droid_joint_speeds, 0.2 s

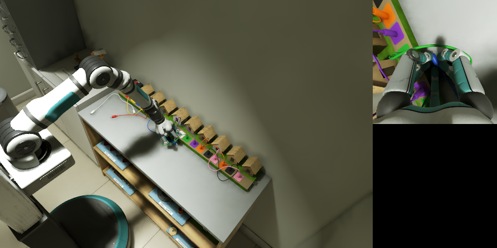R joints 8 62 89 -65 32 -45, 655 -198 21, 16 -50 -85, -5 86 -51, 23, tips 0 -20 147, 20 -6 146, 11 15 146, -12 16 146, -18 -8 146. Torso joints 774. Base. Camera 15 -777 1203, 51 39 -77, 66 -75 6

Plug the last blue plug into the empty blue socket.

[0.00, 0.00, 0.01, -0.01, 0.00, 0.01, 0.90, 0.000, 0.009, 0.000, 0.000, 0.000, 0.000, 0.000, -0.005, 0.001, 0.005, 0.000, 0.000, 0.005, 0.000, 0.001, 0.000, 0.000, 0.000, 0.00]
